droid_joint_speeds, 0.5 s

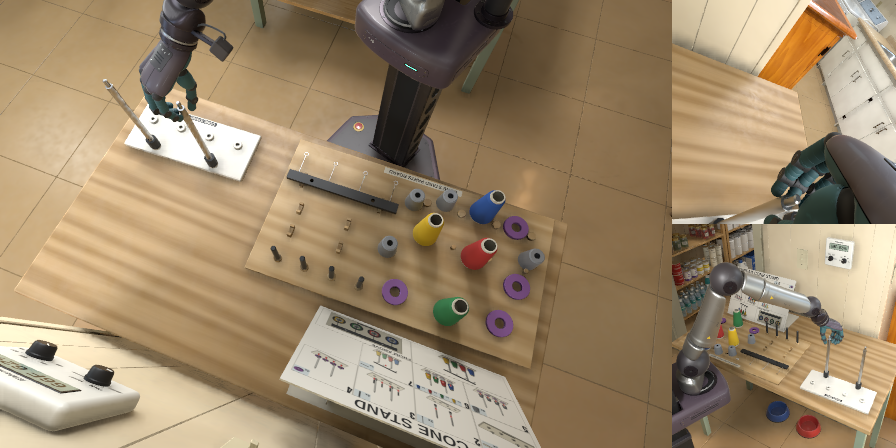R joints 34 27 19 95 -5 24 -7, 597 -157 234, -2 0 -100, 99 -15 -2, 16, tips 15 31 125, 21 63 125, 4 62 125, -13 63 122, -27 65 109. Torso joints 755. Base. Camera 764 361 871, -27 -20 -94, -65 76 2

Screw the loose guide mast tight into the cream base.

[0.51, 0.46, 0.69, -0.39, 0.05, 0.66, -1.26, 0.95, 0.000, 0.015, 0.002, 0.000, -0.010, 0.000, 0.000, -0.005, 0.000, 0.000, -0.021, 0.000, 0.000, -0.018, 0.000, -0.002, 0.000, 0.000, 0.000]
